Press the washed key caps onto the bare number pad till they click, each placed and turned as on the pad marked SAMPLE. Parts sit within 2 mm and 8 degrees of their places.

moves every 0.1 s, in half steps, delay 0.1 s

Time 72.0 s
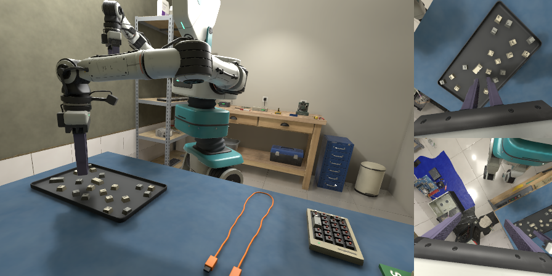C514 R393505495500600500551500414128e396457568 L412572388501600500542500409022e485494380

L425518512499508503500
L446518508498506501500
L468512501
L485508498
L493502497
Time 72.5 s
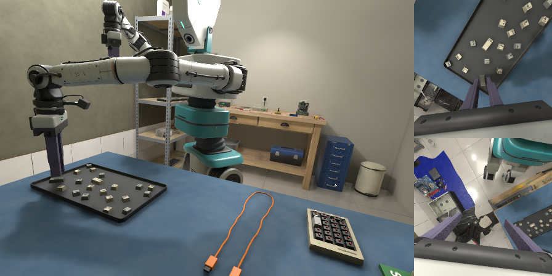C514 R393505495500600500551500414128e396456568 L393576392501600500535500406022e467498392

hold
hold
hold
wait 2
L500510500
L500520500
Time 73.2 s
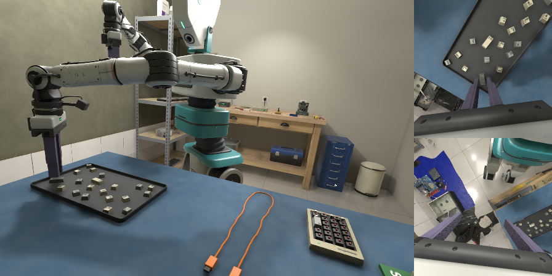C514 R393505495500600500551500414128e396456568 L392577392500600500535500406022e467499393

L500522500501500502500
L500520500
L501512502
L500506500500500500494
L500502500
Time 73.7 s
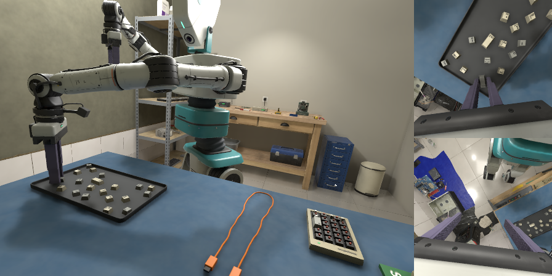C514 R393505495500600500551500414128e396456568 L392582392500600500535501406022e467501392

hold
hold
L500500500500500500497
hold
L500500500500500500492
L500500500500500500492
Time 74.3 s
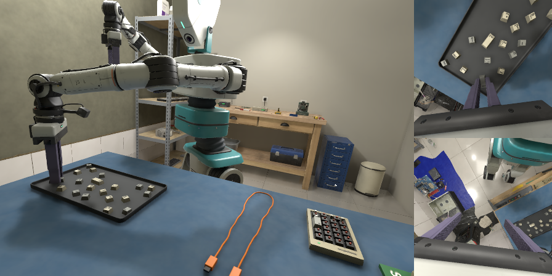C514 R393505495500600500551500414128e396456568 L392582392500600500535501406016e467501392

L500496500500500500492
L500480500
L503464498
L521468496500498500500
L546482494500494500500e543476463
